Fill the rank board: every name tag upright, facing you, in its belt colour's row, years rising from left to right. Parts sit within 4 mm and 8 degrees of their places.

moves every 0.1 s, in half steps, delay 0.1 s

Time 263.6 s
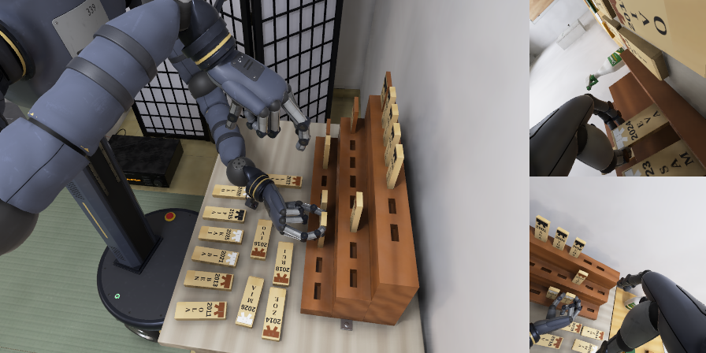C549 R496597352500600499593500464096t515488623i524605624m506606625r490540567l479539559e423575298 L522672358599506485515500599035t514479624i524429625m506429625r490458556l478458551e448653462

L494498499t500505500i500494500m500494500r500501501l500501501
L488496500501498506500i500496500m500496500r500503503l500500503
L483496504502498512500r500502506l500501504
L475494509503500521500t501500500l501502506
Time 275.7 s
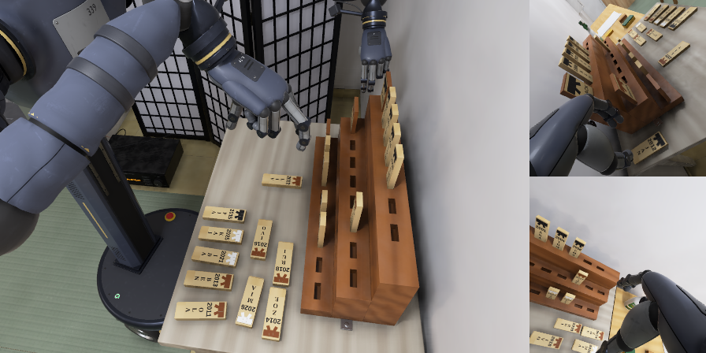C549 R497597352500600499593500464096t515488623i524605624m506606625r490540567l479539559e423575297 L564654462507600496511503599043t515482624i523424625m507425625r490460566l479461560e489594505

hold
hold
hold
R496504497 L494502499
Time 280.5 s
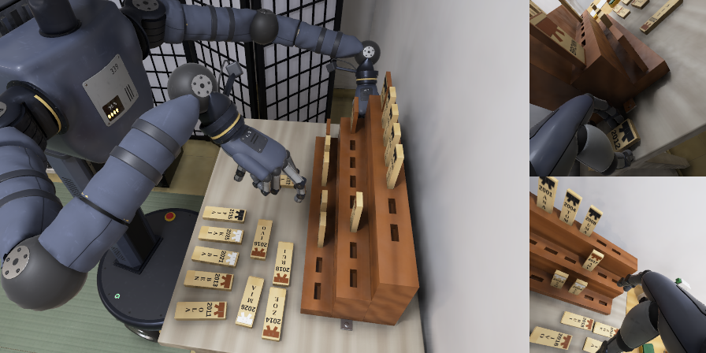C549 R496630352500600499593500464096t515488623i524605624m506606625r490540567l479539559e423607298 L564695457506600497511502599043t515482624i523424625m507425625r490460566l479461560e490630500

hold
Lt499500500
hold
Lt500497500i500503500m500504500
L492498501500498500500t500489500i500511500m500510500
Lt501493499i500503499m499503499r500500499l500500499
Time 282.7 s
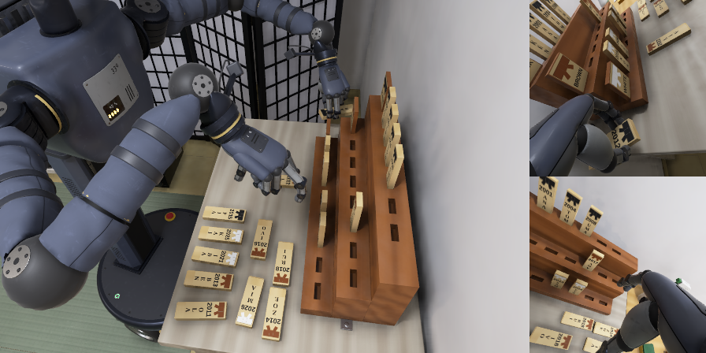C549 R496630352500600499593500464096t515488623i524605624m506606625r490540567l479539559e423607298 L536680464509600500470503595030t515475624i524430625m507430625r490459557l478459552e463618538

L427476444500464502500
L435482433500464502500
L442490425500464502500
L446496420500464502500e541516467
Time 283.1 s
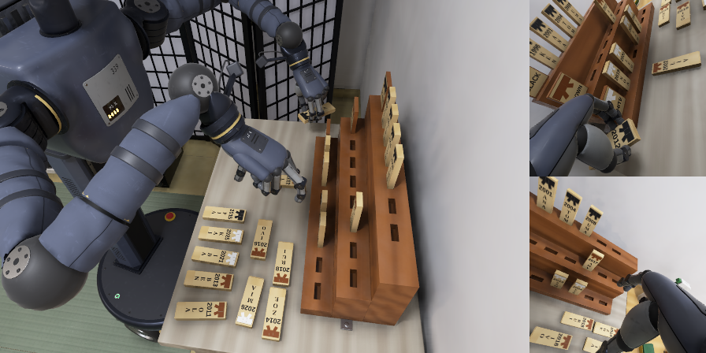C549 R496630351500600499593500464096t515488623i524605624m506606625r490540567l479539559e423607298 L521675452508600502445503584030t515475624i524430625m507430625r490458556l478458551e463617538

L451500419500464502500
L453502417500464500500
L453508417500462500500
L455512417500462500500
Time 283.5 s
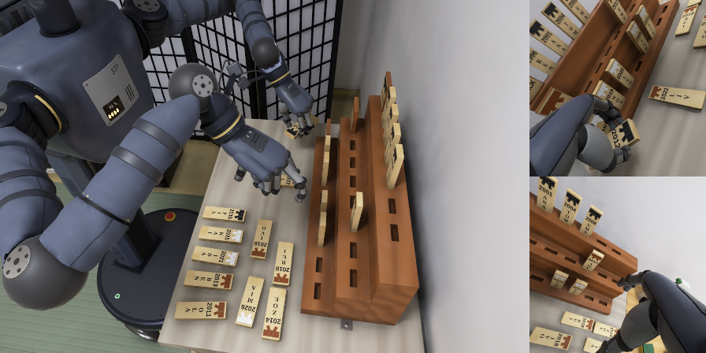C549 R496630352500600499593500464096t515488623i524605624m506606625r490540567l479539559e423607298 L511675434507600504425503566030t515475624i524430625m507430625r490458556l478458551e476625525

L453514419500464500500
L450520421500464500500e548544398
L448524422500464500500e539544390
L445526428502464500500e525550388
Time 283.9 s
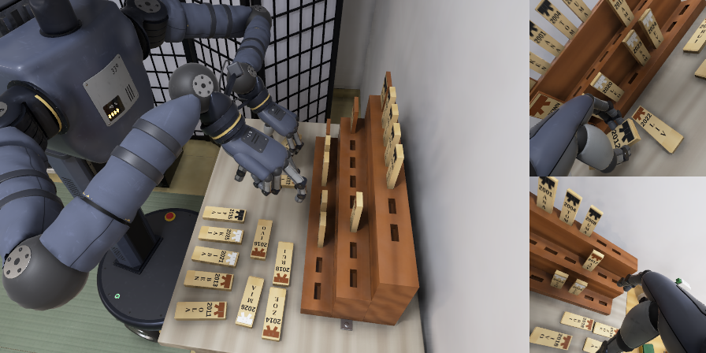C549 R496630352500600499593500464096t515488623i524605624m506606625r490540567l479539559e423607298 L502678416505600504409503542030t515475624i524430625m507430625r490458556l478458551e488636500

L440530433502464500500e511552390
L433534440500464500500e498552399
L430538450500464500500e486550407
L433538461502466500500e499508417
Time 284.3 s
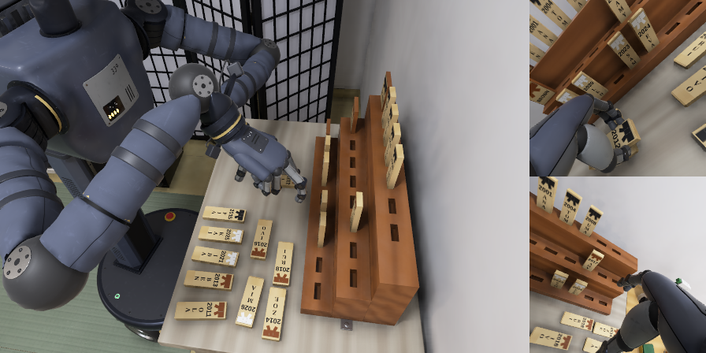C549 R496630351500600499593500464096t515488623i524605624m506606625r490540567l479539559e423607298 L488685402503600506401502515030t515475624i524430625m507430625r490458556l478458551e489648474

L441532472502466500500e523446420
L460522484500472500500e526430443
L475514493500480500500e516452472
L486508498500488500500e509474493
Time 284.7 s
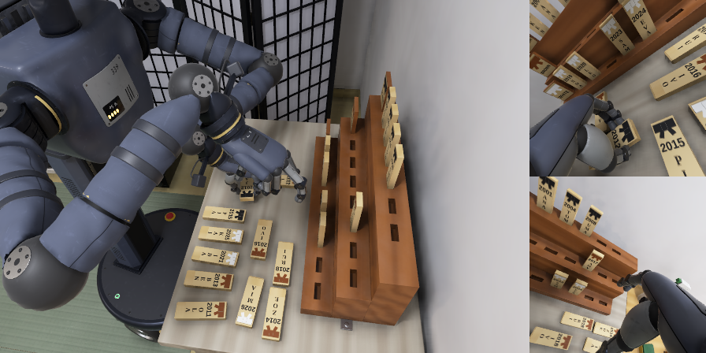C549 R496630351500600499593500464096t515488623i524605624m506606625r490540567l479539559e423607298 L477692397502600507400503491030t515475624i524430625m507430625r490458556l478458551e492638457

hold
hold
hold
L496508497502500502500e506492517
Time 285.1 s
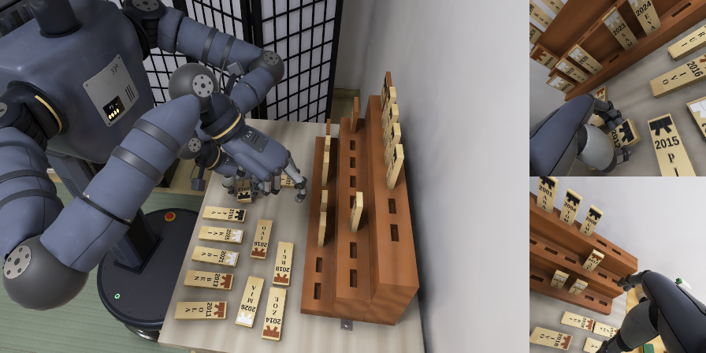C549 R496630352500600499593500464096t515488623i524605624m506606625r490540567l479539559e423607298 L477692397502600507401503489030t515475624i524430625m507430625r490458556l478458551e492638456

L496516499e506488515
L498516500e508482513
L498510498e508484513
Le506490515
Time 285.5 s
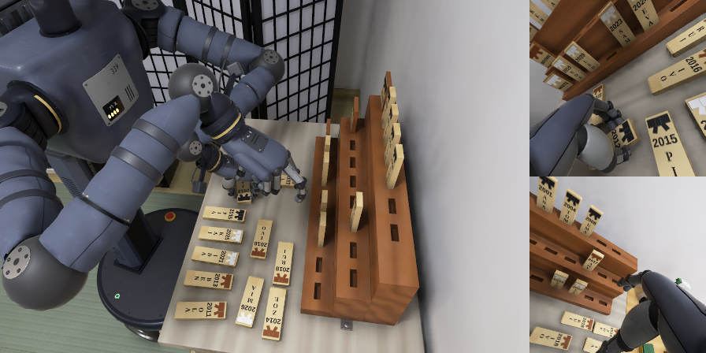C549 R496630352500600499593500464096t515488623i524605624m506606625r490540567l479539559e423607298 L477694397501600507401502489030t515475624i524430625m507430625r490458556l478458551e493635455

L496502499
hold
hold
Lt503478493i498511497m499511496r500499500
Lt501492499i499504500m500504499
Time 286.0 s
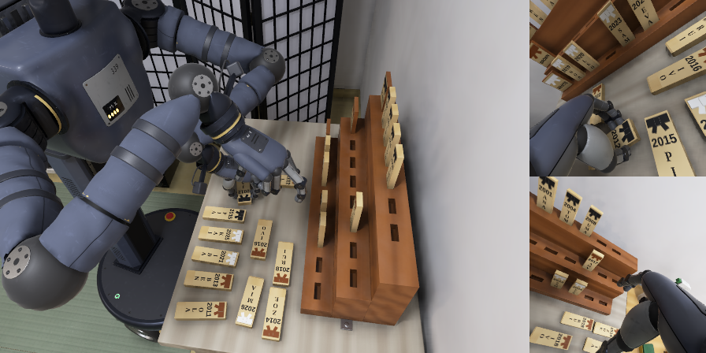C549 R496630352500600499593500464096t515488623i524605624m506606625r490540567l479539559e423607298 L477695397501600507401502489030t515475624i524430625m507430625r490458556l478458551e493635455

Lt500501500i500499500m500499500r500501500
Lt499502500i501498500m500498500r500501500
Lt500502500i501497500m500497500
Lt500503500i500496500m500496500
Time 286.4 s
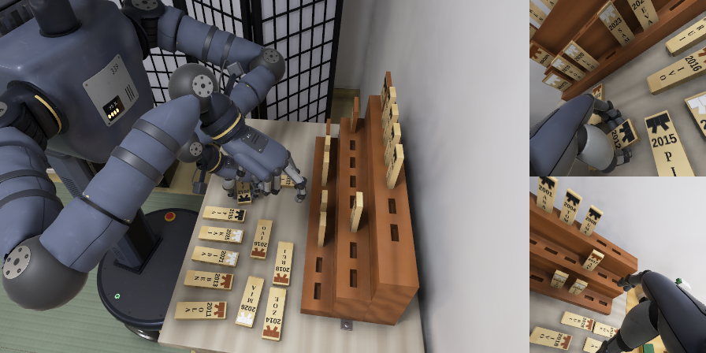C549 R496630352500600499593500464096t515488623i524605624m506606625r490540567l479539559e423607298 L477695397501600507401502489035t515478624i524428625m507428625r490458556l478458551e493635455

Lt500505500i500495500m500495500r500500503l500502504
Lt500504500i499498500m500497500r500501504l500501503
Li500499500r500501507l501502506
Ll501500503
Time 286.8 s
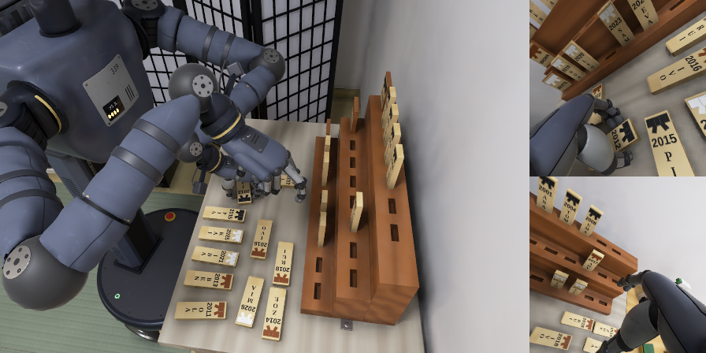C549 R496630352500600499593500464096t515488623i524605624m506606625r490540567l479539559e423607298 L477695397501600507401502489044t515482624i524424625m507424625r490459559l478459554e493635455

Lr500501504l500500503
Ll500500502
L498500498500502500500r500500502
L498496498502506498500l501501502e510480515
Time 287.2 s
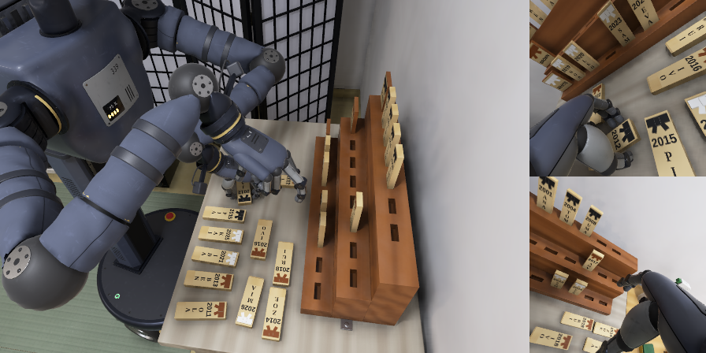C549 R496630352500600499593500464096t515488623i524605624m506606625r490540567l479539559e423607298 L477695397501600507401502489044t515483624i524424625m507424625r491460564l478460558e493635455

L498488500503514496500e513464512
L502476502505524495500e520432513
L507464507507532493500e524410519
L514458514507534491500e521416537
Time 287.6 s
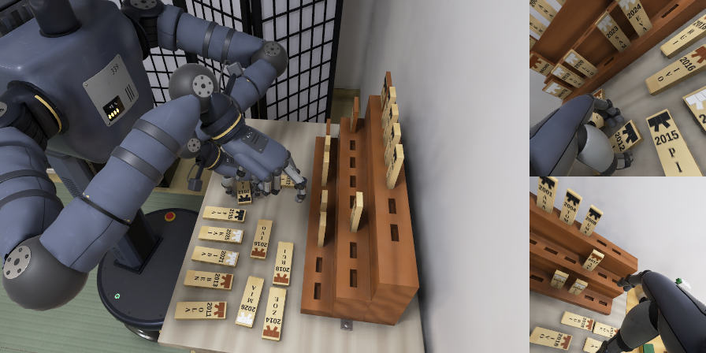C549 R496630352500600499593500464096t515488623i524605624m506606625r490540567l479539559e423607298 L478690398506599509400505503044t515483624i524424625m507424625r491460566l479461559e496622454

L519456521507536491500e518430559
L525456524505536493500e514434575
L527460526505536493500
L526462528507536491500e507452598
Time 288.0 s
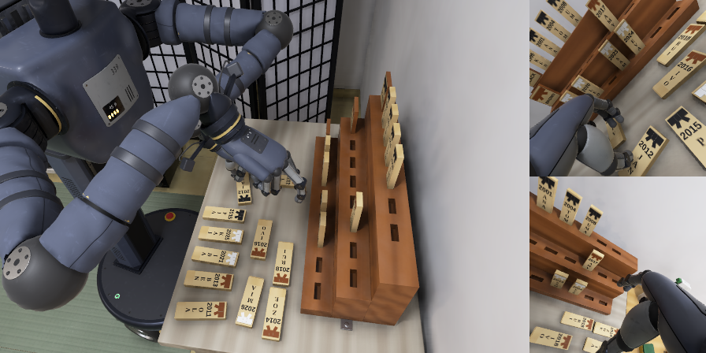C549 R496630352500600499593500464096t515488623i524605624m506606625r490540567l479539559e423607298 L484681403515598511405511530044t515483624i524424625m507424625r491460566l479461559e498608465

L526464528507536491500e500460605
L528464530507536491500e491460610
L528466532507536491500e484460617
L528466532505536493500e473462621
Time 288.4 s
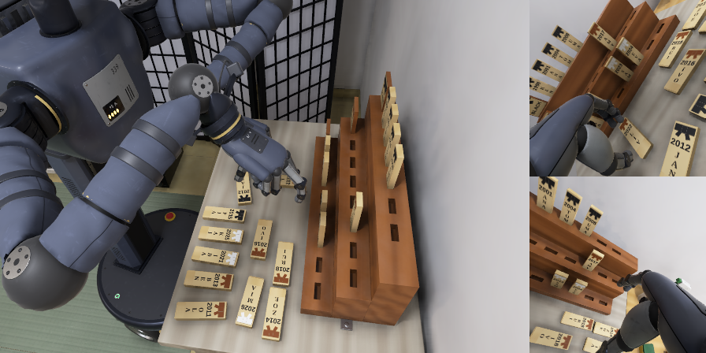C549 R496630351500600499593500464096t515488623i524605624m506606625r490540567l479539559e423607298 L491672410525596511419515556044t515483624i524424625m507424625r491460566l479461559e497599483

L526468534505536493500e465468626
L525468536505536491500e455476625
L525470538507536491500
L525472540507536493500
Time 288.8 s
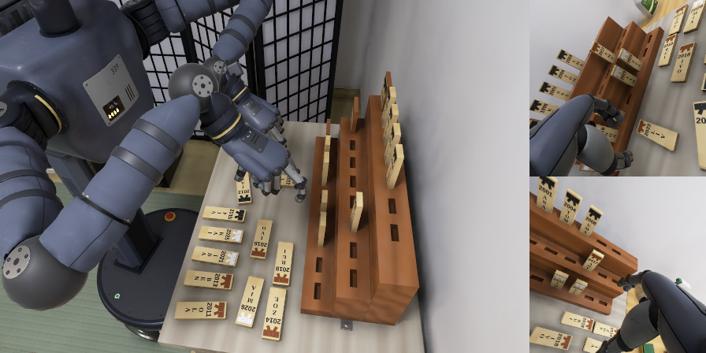C549 R496630352500600499593500464096t515488623i524605624m506606625r490540567l479539559e423607298 L498665418534594507439516577044t515483624i524424625m507424625r491460566l479461559e488593506

L525472540507538493500e429518621
L523472541505538491500e424538615
L522474545505536491500e422540600
L520476547507536491500e422534586
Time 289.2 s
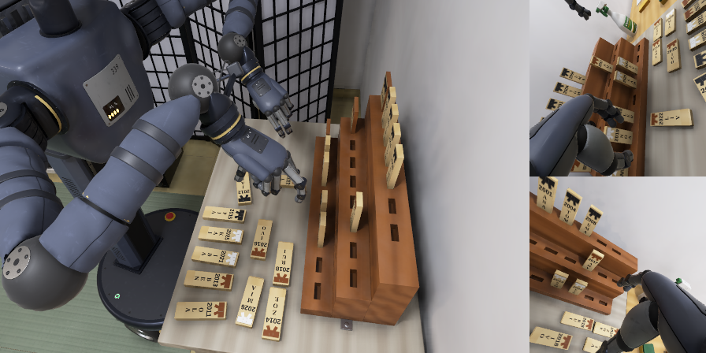C549 R496630352500600499593500464096t515488623i524605624m506606625r490540567l479539559e423607298 L504658428541591501464515592044t515483624i524424625m507424625r491460566l479461559e473597528

L516476547507536491500e426536571
L512476548507536491500
L509480552507538493500
L503484553507538491500
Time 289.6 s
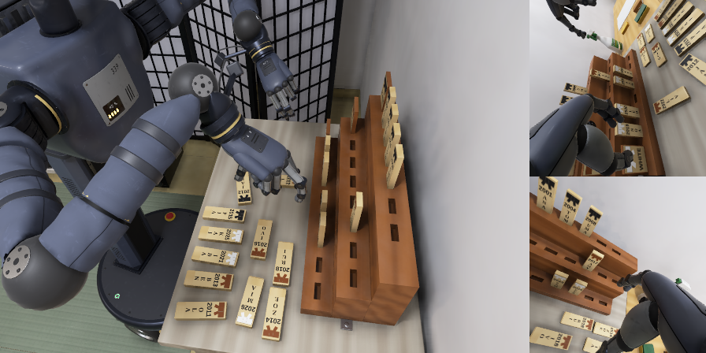C549 R496630351500600499593500464096t515488623i524605624m506606625r490540567l479539559e423607298 L508652439546589494492511599044t515483624i524424625m507424625r491460566l479461559e458604541

L495486554507538491500
L485490552507538491500
L477494551507538491500
L472498545507538493500
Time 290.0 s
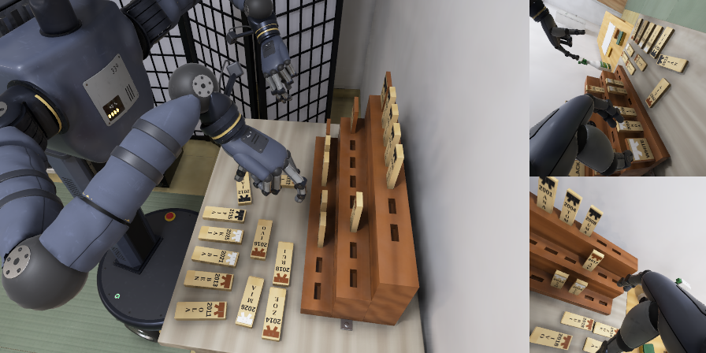C549 R496630352500600499593500464096t515488623i524605624m506606625r490540567l479539559e423607298 L507649451549586484520507598044t515483624i524424625m507424625r491460566l479461559e445613548

L471502536507536493500
L477504523507528495500
L484504512506520497500
L490502503
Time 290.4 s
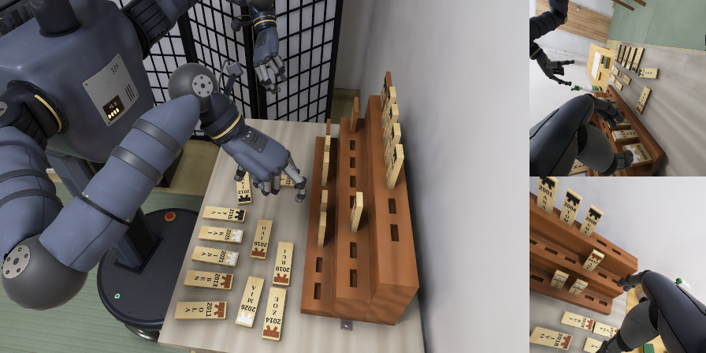C549 R496630352500600499593500464096t515488623i524605624m506606625r490540567l479539559e423607298 L502649458548584476543501590044t515483624i524424625m507424625r491460566l479461559e440616549

L494502499
hold
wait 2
R496502501502500500500
R495506505508500501500
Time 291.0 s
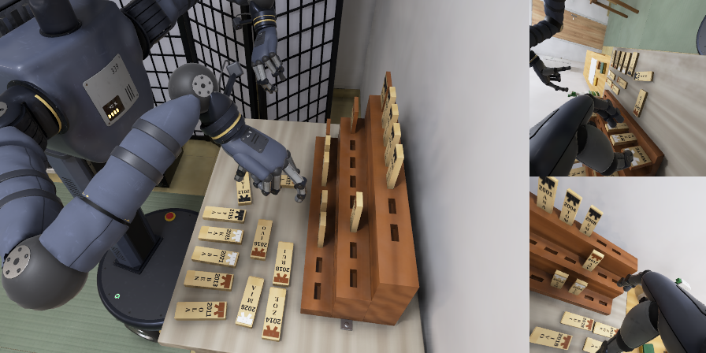C549 R496630352500600500593500464096t515488623i524605624m506606625r490540567l479539559e423607298 L502649458548584476545500589044t515483624i524424625m507424625r491460566l479461559e440616549

R496510514514502500500
R495512522522504501500e519510511
R492512529532506504500e513510508
R491512535540508505500e511512508
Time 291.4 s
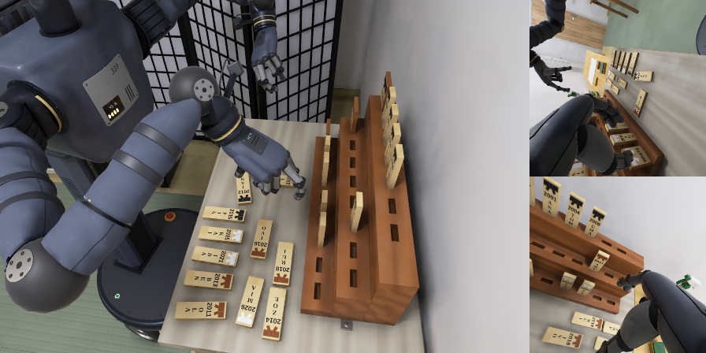C549 R496631356498599513593506463096t515488623i524605624m506606625r490540567l479539559e422610297 L502649458548584476545500589044t515483624i524424625m507424625r491460566l479461559e440616549

R492512543548510507500e511518508
R489508549555512510500e509524507
R487500553563516513500e505530505
R486490555569520515500e503532505
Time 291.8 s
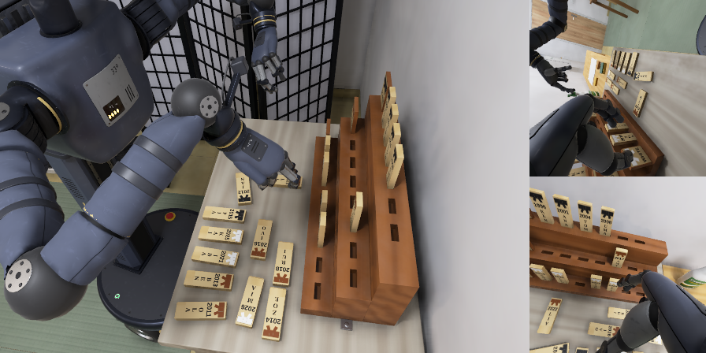C549 R494633368494587549588528462096t515488623i524605624m506606625r490540567l479539559e420615296 L502649458548584476545500589044t515483624i524424625m507424625r491460566l479461559e440616549

R486480557576524522500e505536507
R488468555583526528500e505536509
R489456549588528534500e499540506
R491442539593528541500e501536508
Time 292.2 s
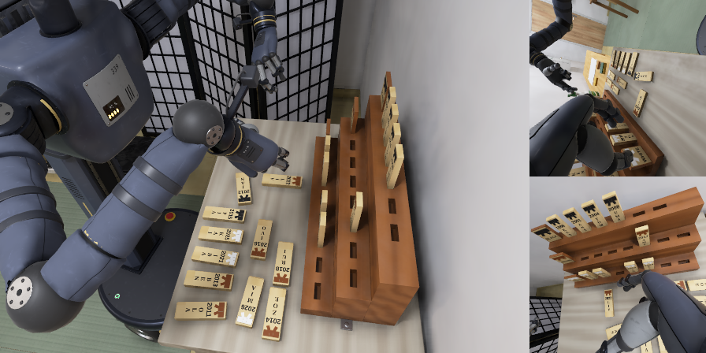C549 R492623384496535594569569477096t515488623i524605624m506606625r490540567l479539559e416623295 L502649458548584476545500589044t515483624i524424625m507424625r491460566l479461559e440616549

R494430531597528546500e503536510
R499424520600526552500e501538510
R505422507603524560500e502538512
R514422488606522569500e502538512
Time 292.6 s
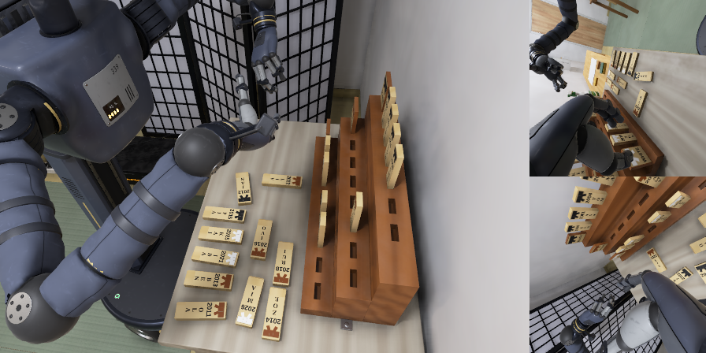C549 R493607389514472595540590521096t515488623i524605624m506606625r490540567l479539559e412631294 L502649458548584476545500589044t515483624i524424625m507424625r491460566l479461559e440616549

R522430471609518573500e504538515
R532446460609516575500e506538517
R540466457603514575500e515536522
R545486466595512570500e523534525
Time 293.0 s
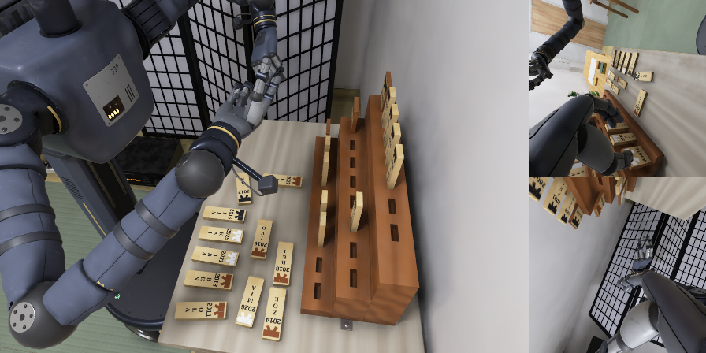C549 R501591381556432547501558582096t515488623i524605624m506606625r490540567l479539559e409639296 L502649458548584476545500589044t515483624i524424625m507424625r491460566l479461559e440616549

R543506478588510567500
R540522487582508564500
R537538495578508561500
R532552502574510561500
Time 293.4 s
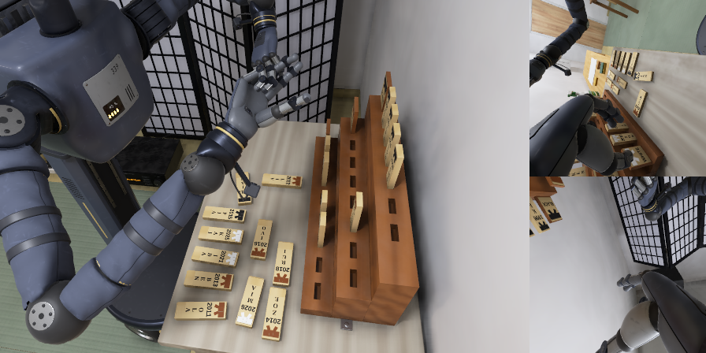C549 R513594375589455502494493600096t515488623i524605624m506606625r490540567l479539559e412646301 L502649458548584476545500589044t515483624i524424625m507424625r491460566l479461559e440616549

R525568506570510562500e539522538
R515580510566510564500e538518535
R506588515562510563500e535518537
R495594522558512562500e535518539
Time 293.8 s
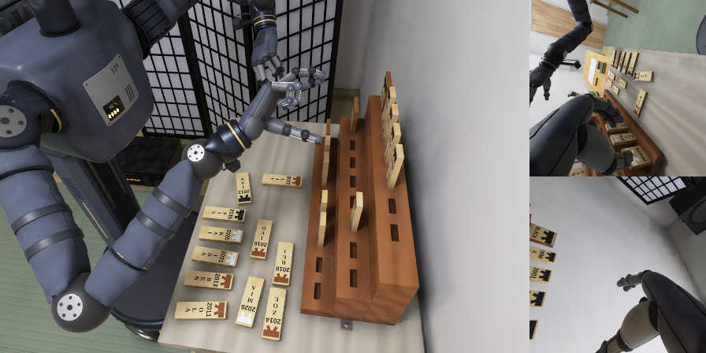C549 R519611376598507484517446582096t515488623i524605624m506606625r490540567l479539559e416651307 L502649458548584476545500589044t515483624i524424625m507424625r491460566l479461559e440616549

R484596526554514562500e535518539
R474598529548514561500e533518539
R466596530542516560500e531516539
R455590530537516557500e531514539
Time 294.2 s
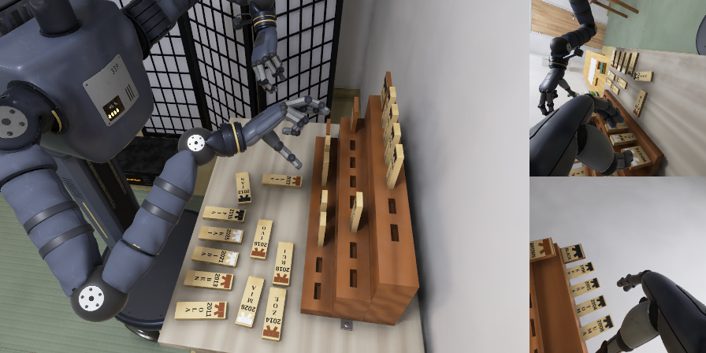C549 R515635383581557488554435554096t515488623i524605624m506606625r490540567l479539559e419655313 L502649458548584476545500589044t515483624i524424625m507424625r491460566l479461559e440616549

R450584529531516555500e529514536
R444578529527516552500e527512536
R440570526522516547500e525510536
R438562524516516545500e525510536
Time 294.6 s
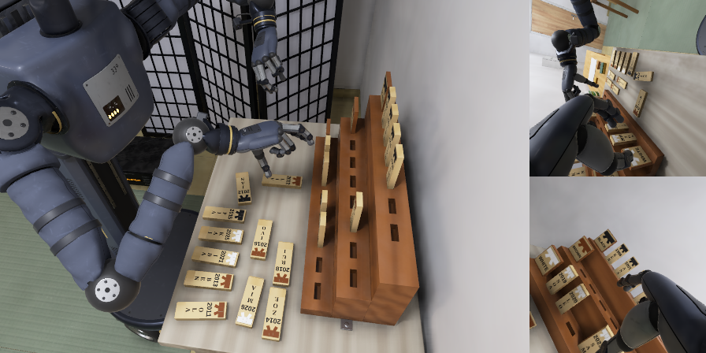C549 R503654390550587497583454532096t515488623i524605624m506606625r490540567l479539559e421659318 L502649458548584476545500589044t515483624i524424625m507424625r491460566l479461559e440616549

R441552520513516540500e525508536
R443544516509514536500e522506531
R446538513506512533500e520504529
R450532509504510529500e521504527
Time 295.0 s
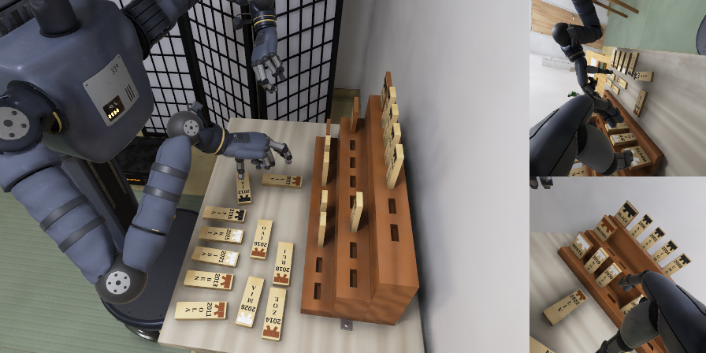C549 R489666394522598501596478519096t515488623i524605624m506606625r490540567l479539559e423661322 L502649458548584476545500589044t515483624i524424625m507424625r491460566l479461559e440616549

R456526508503508523500e519504525
R465520505502508518500e519502523
R471514502500506514500
R478510501499504510500
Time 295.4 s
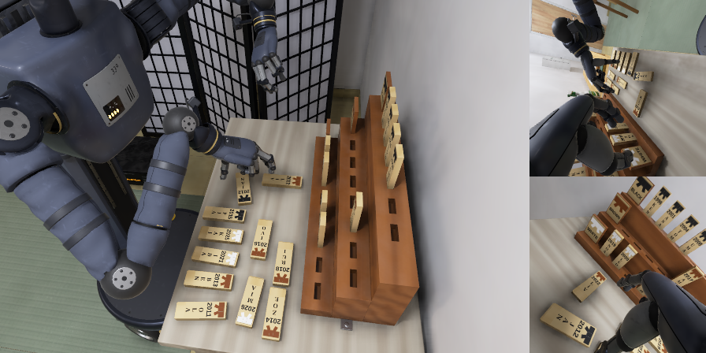C549 R480671396505600501599494512096t515488623i524605624m506606625r490540567l479539559e424663325 L502649458548584476545500589044t515483624i524424625m507424625r491460566l479461559e440616549

R486506500499502506500
hold
hold
hold
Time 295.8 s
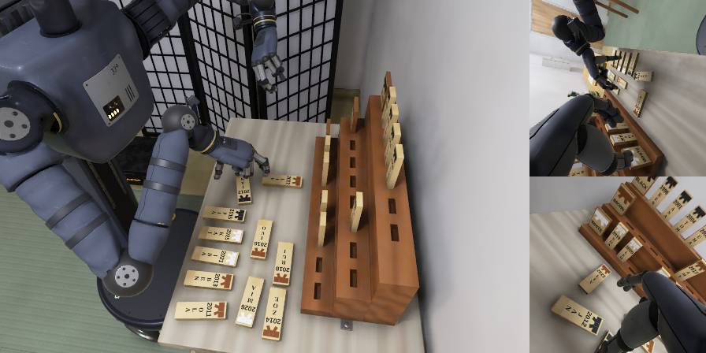C549 R477672396502600501599498511096t515488623i524605624m506606625r490540567l479539559e424663325 L502649458548584476545500589044t515483624i524424625m507424625r491460566l479461559e440616549

hold
hold
R494502497
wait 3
R498504500t500506501i500490501m500493500
R498506500t500512501i500485501m500488500
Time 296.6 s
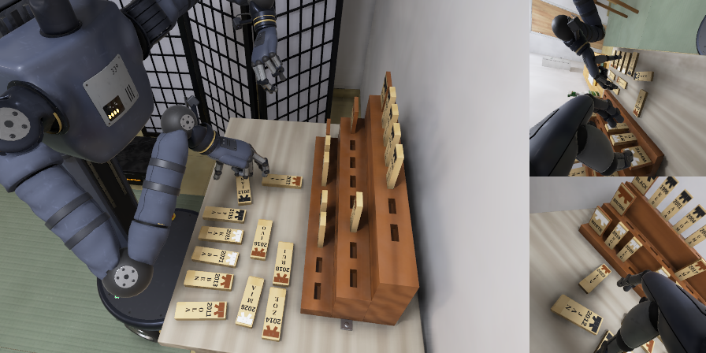C549 R477672396502600501599498511096t515488623i524605624m506606625r490540567l479539559e424663325 L502649458548584476545500589044t515483624i524424625m507424625r491460566l479461559e440616549

R496510499t500512501i500486500m500488500
R496516497t500513500i500489500m500488500
R498518498t500512500i500488500m500488500
R498520498t500513500i500488500m500488500
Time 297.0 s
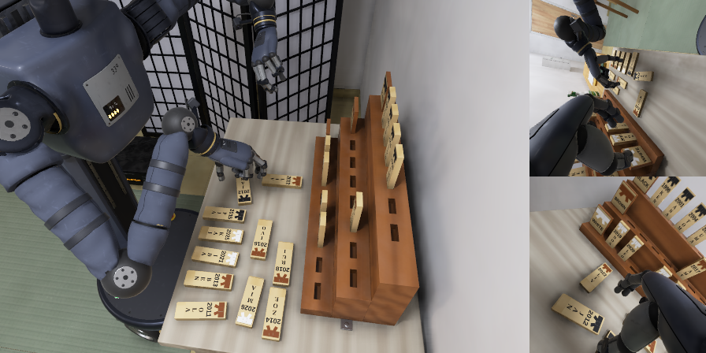C549 R477674396502600501599498511070t515503624i524587625m506591625r490540567l479539559e422664325 L502649458548584476545500589044t515483624i524424625m507424625r491460566l479461559e440616549

R496520499t500512500i500495500m500488500
R496520499t500504500i500496500m500495500
R496522497t500503500m500495500
R496522497i500498500m500499500
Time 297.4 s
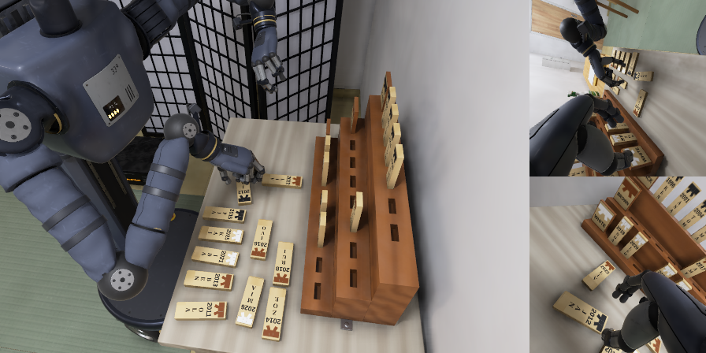C549 R477678396502600501599498511049t515515624i524578625m506579625r490540567l479539559e420666324 L502649458548584476545500589044t515483624i524424625m507424625r491460566l479461559e440616549

R498520500t500511499i500495500m500494499r500500498l500500499
R498520500t500502500i500498500m500498500r500500499l500501500
R496520499t501510499i500495499m500494499r500500498l500500499
R496520497t500496500i500502500m500502500r500500501l500500501
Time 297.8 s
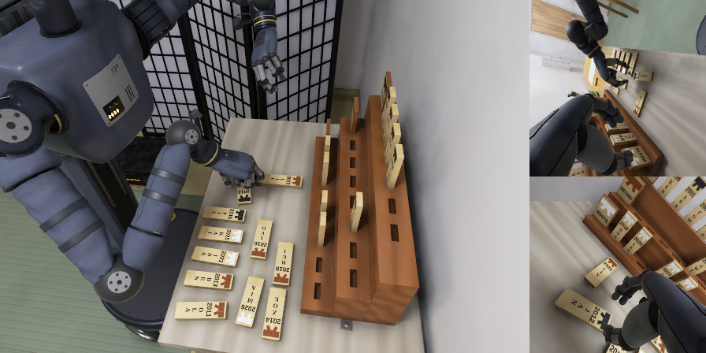C549 R477683396502600501599498511039t515520624i524574625m506575625r490540566l479539559e417667324 L502649458548584476545500589044t515483624i524424625m507424625r491460566l479461559e440616549

R496520497
R498516500r500500501
R498512500
hold
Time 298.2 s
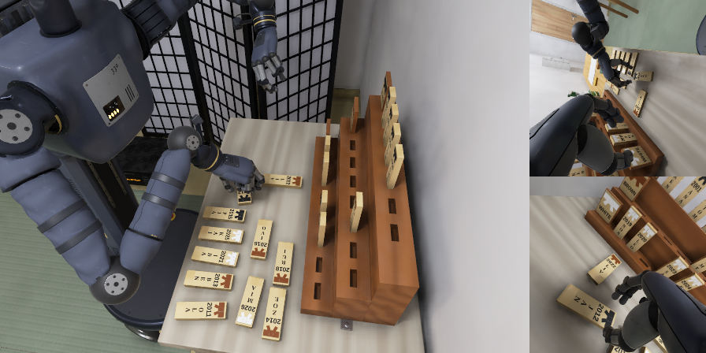C549 R477686396502600501599498511043t515518624i524576625m506576625r490540566l478539560e416668324 L502649458548584476545500589044t515483624i524424625m507424625r491460566l479461559e440616549

R496504497
hold
hold
hold
R498504500
